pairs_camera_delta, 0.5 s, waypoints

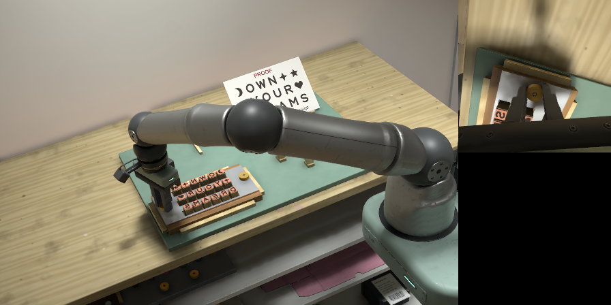R -158 123 1588, 11 79 61, -72 -36 60, 22. Base. Camera 1107, -12 -78 -61

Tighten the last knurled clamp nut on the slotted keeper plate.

position x=+1 y=+0 z=+1 rotation rx=+7.3 ry=+49.5 rz=+38.4 grip=-8 | base forward=+0 left=+0 turn_left=+0.0
